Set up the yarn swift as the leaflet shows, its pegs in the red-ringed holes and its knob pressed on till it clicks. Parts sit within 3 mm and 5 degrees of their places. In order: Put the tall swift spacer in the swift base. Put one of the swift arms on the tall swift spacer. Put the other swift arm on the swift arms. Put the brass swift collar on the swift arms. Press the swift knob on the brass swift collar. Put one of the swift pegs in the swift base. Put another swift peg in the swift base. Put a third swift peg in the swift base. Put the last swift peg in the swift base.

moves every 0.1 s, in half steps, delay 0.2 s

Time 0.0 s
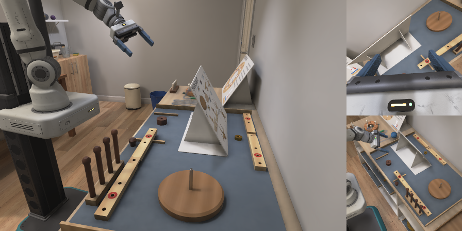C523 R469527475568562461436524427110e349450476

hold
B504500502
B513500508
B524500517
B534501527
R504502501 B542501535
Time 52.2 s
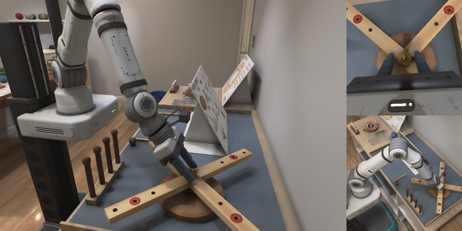C523 R512599372559580487478500402047e442477421

R490478502500506500500
R482454505499516499500
R479436513499526499500
R479430522501532501500
R481434532503534503500
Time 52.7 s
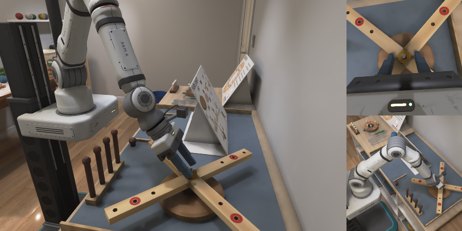C523 R511595373558579484473500404047e439473424

R480442542502536504500
R479454552502538504500
R479466557502538504503
R480480550503530503500
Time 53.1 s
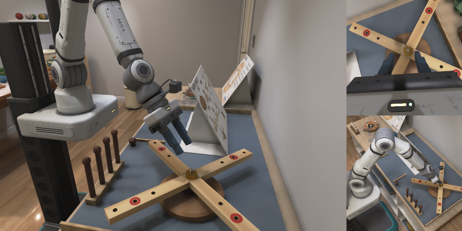C523 R506581379552580471450500413047e432463438

R484490537500520500500
R487496529499516499500
R490496529497516497500
R487498537497518497500
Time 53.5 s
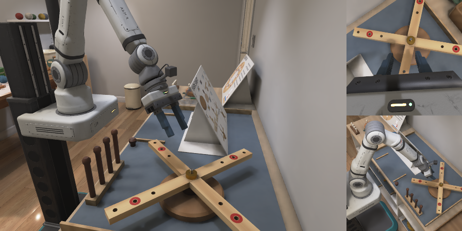C523 R502575389542582461432500427050e428457448

R480498550496524496500
R471500560491530495500
R468502566487532490503
R465508566484534491500
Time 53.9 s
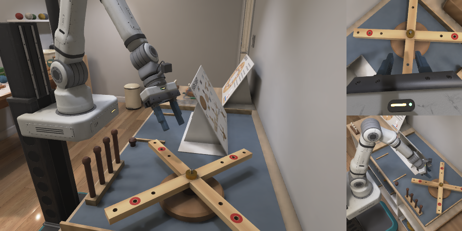C523 R499575397538580453422500437050e426455454

R460514572487536493500
R453522579490536496504
R444528582493536499500
R439534582496538499505
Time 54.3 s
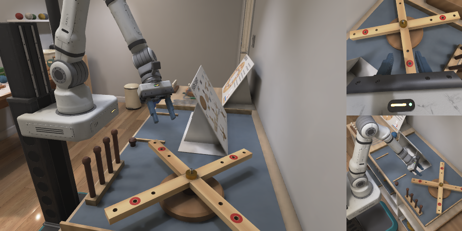C523 R492576412529572437409500458050e428455463

R436538580496540499500
R432544578494538500500
R427548574496538502500
R427552566496538502500
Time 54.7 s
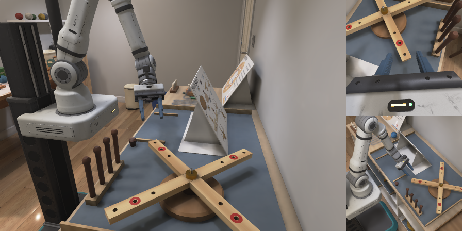C523 R479582430512568428401500484055e435457473

R429554554496536502500
R440554540499530501500
R458546521500520500500
R476536508500512500500
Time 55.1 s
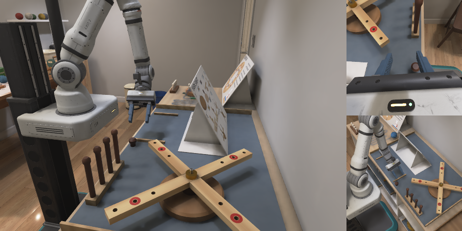C523 R464593444492565424401500511055e448464484

R489520503
hold
hold
hold
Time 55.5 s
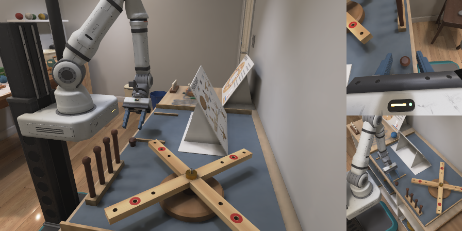C523 R458600447484564425402500521055e455471488

R501514493501500501500
R501530487
R501538487
R498540493
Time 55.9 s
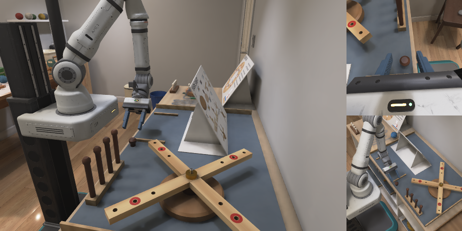C523 R457601446484564425402500521055e456471488

R498540496
R498536496
R499528499
R500518500
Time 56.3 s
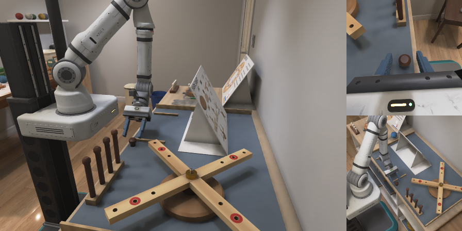C523 R457610444484564425402499521055e465479488

hold
R500502500
R499500501500502500465
hold
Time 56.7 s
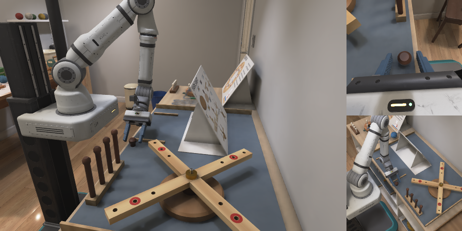C523 R458614444484564425402499521055e469483489

hold
hold
hold
hold
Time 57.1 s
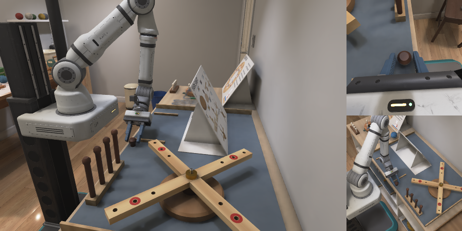C523 R457614444483564425402500522035e469483489

hold
hold
R500478497
R503456491
R512440476
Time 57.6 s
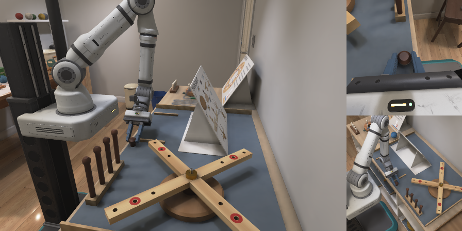C523 R457614444483564425402499521030e469483489

R523434455500498500500
R536436435500492500500
R543440422500486500500
R551448416499482499500
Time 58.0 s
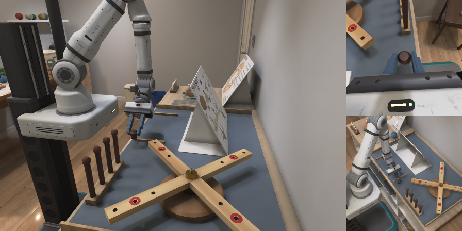C523 R461601437484565426402499520030e459472482

R558454415499478499500
R563462413499476499500
R565468413499474499500
R568474413500472500500
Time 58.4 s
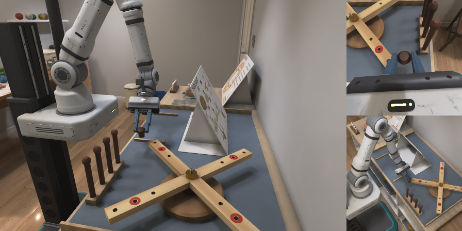C523 R472590419494565424400499507030e448464469

R570480412500472500500
R572486412499472499500
R571492413499470499500
R566500419501472499500
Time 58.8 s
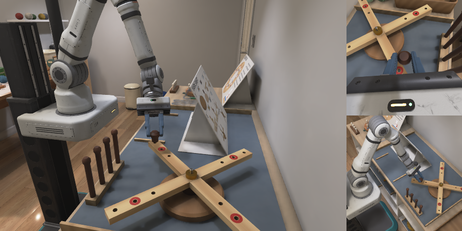C523 R486585400509565425401499488030e444463458

R559506426501478499500
R548512441500486500500
R534516458
R516512480
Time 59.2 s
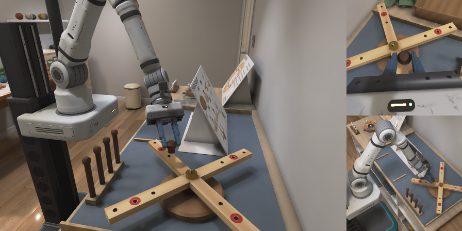C523 R499585383522565427404500471030e445466448

R505504494
hold
hold
R517500488
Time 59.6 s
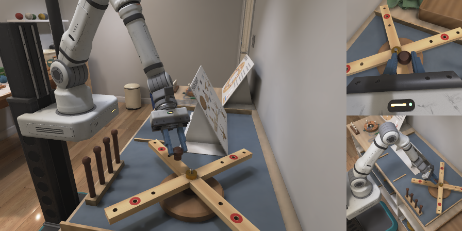C523 R502587379523565428405500469030e448469444

R530500474
R536504468
R532504472
R525504479
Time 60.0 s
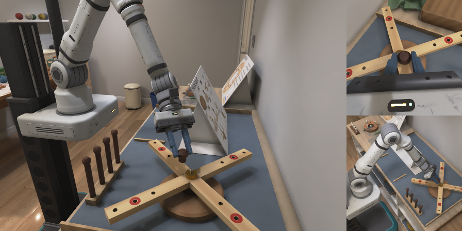C523 R507587376523565428405499470030e449470443

R519508482
R512512490
R504514496
R500514500
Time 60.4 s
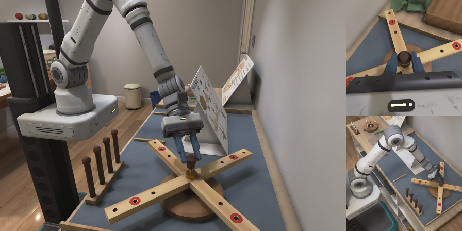C523 R512589371523565428405499470030e452474440

R499514501
hold
hold
hold
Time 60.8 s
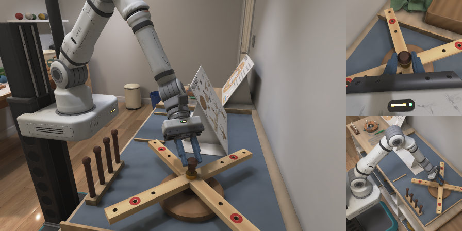C523 R512590371523564427405500469030e454475439

R500504500501500499500
R497492500
R499492499
R500498497
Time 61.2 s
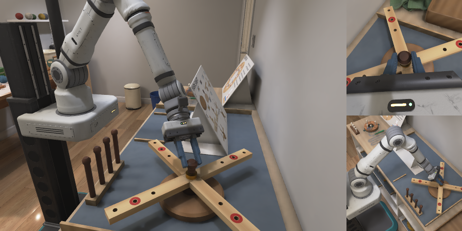C523 R512592371523565427405500470030e454476439

R503500497
R503500500
hold
R503500503
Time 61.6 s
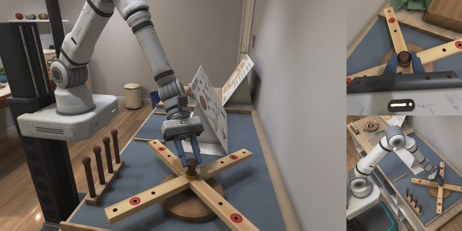C523 R512591371523565428405500470030e454475439

R500500503
R497500500
R499502499
R500502497
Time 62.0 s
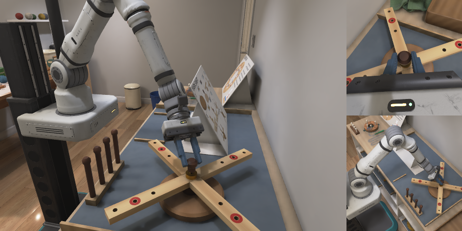C523 R512591371523565427405500470030e454475439

R501502499
R500502500
hold
R500502500
hold
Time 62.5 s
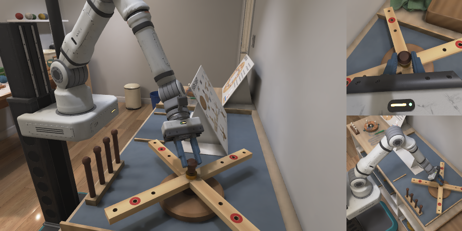C523 R512591371523565427405500470030e454476439

hold
R500504500
R500510500
R500514500
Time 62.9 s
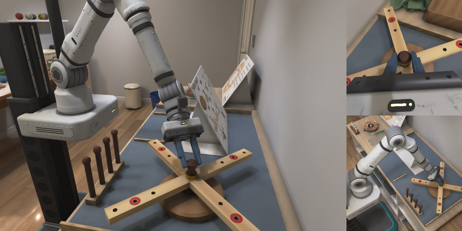C523 R512592371523565427405500469030e454476439

R500514500
R501520501
R501522501
R501524501
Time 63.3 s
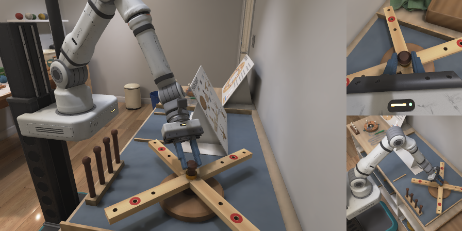C523 R512593371524564427405500470030e455477439

hold
hold
R501516501
R501508501
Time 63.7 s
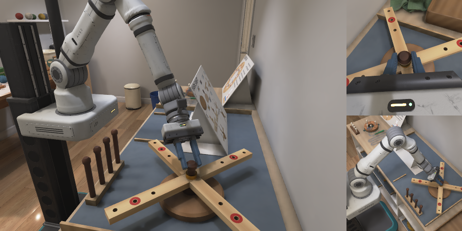C523 R512593371524563426405500470030e456477439

R500502500
R500498500
hold
hold
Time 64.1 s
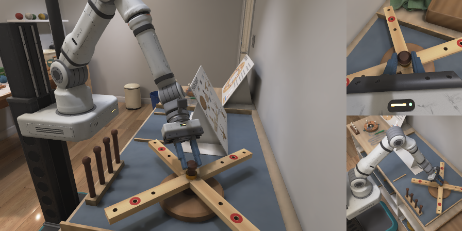C523 R512593371524564427405500470030e455477439

R500498500501500501517
hold
R500498500500500500500
hold
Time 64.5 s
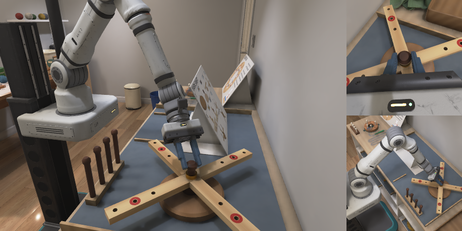C523 R512593371523565428405500469035e455476439

R500498503
R495484511
R488468524
R476458543500504500500
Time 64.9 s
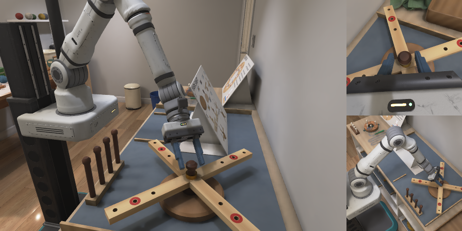C523 R512592372523565428405500469047e455476439

R466456559500510500500
R455462571501516501500
R446468575501518501500
R434476575503522500500
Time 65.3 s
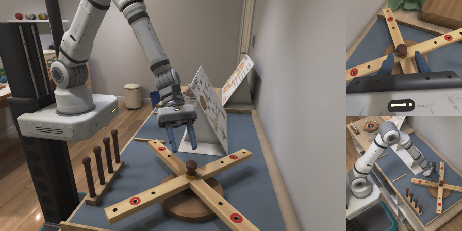C523 R506584382520565427403500474047e449469446

R429484573503526500497
R420488567504530501500
R414492562504534501500
R408492556504536501500
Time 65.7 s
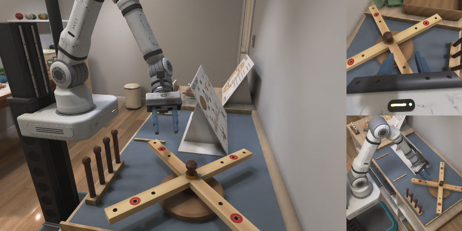C523 R492579398508566425400501490047e442462456

R405494551503536500500
R402500545503536500500
R401506541503534500500
R412516529504530501497
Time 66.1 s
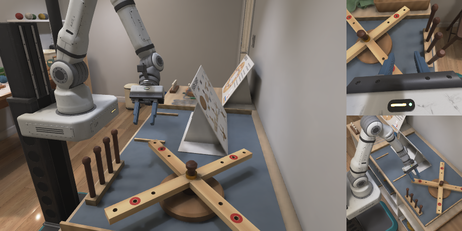C523 R473577409489568427401501515044e435457463

R426524518503526500500
R449530504501518501500
R472530495501512501500
R488520492
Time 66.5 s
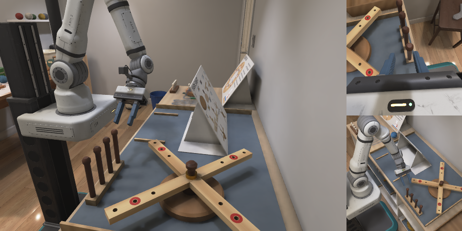C523 R455581415475569432406501535041e431456464

hold
hold
hold
R495516490
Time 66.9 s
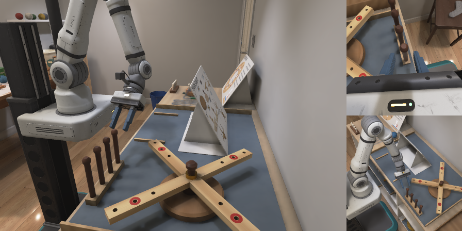C523 R453585414473570434408500538041e435458462

R489532479
R488540472500498500500
R489538473
R491532480
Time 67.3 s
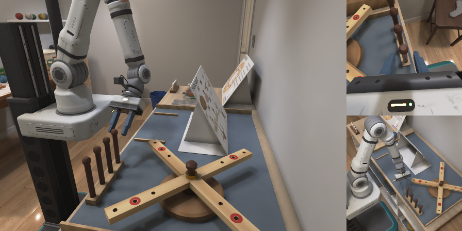C523 R451589411473570434408500538041e438459460

R494522486
R497510492
hold
R500500500
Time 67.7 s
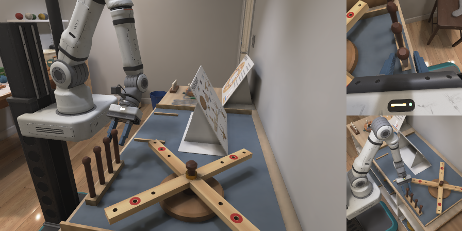C523 R450595407473570433407500537041e444464454

R500500500500500500465
hold
hold
hold
hold
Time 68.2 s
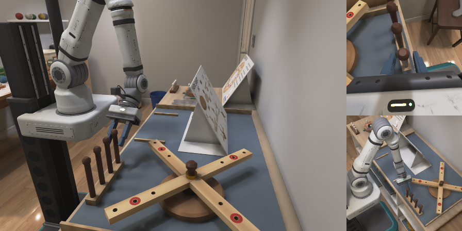C523 R450595406473570433407500537035e445464454

hold
hold
hold
R500480500
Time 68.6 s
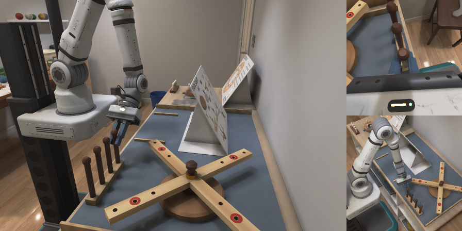C523 R450595406473570433407500537015e445464454

R504460498
R522448491500494500500
R547446479500488500500
R570446470500484500500
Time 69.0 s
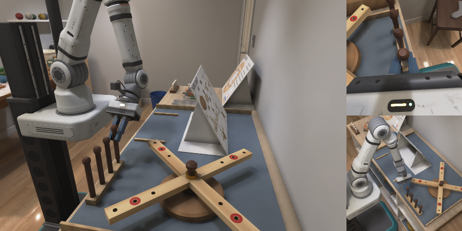C523 R450590406474570433407500537015e440461455

R585446465499482499500
R595450466499480499500
R601454469500480500500
R602458473500480500500
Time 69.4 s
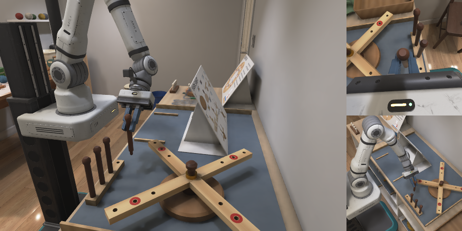C523 R466578400482570431403500526015e433457458

R605462476499480499500
R607468480499478499500
R610472483500478500500
R613478485500478500500
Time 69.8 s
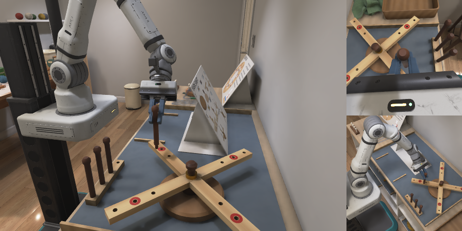C523 R488569394492570429401500511015e435458458

R613484488500478500500
R613492491499476499500
R614498492500476497500
R614506492500476497500
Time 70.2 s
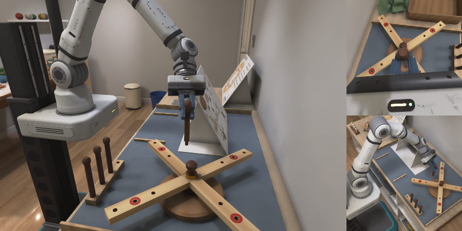C523 R512565391503570428400499495015e443463456

R612514493500478500500
R602526494500478500500
R588534495499480499500
R559538495500486497500
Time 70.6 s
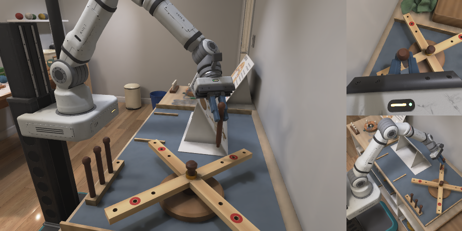C523 R536567390515570430402499479015e454471454

R534536496501490499500
R513524498500494500500
hold
hold
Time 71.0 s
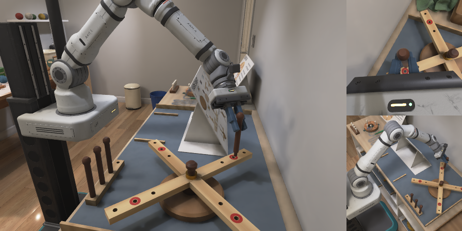C523 R548575389522570432405500470015e463479452

hold
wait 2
R499502513500500500509
R496504524
R496508524
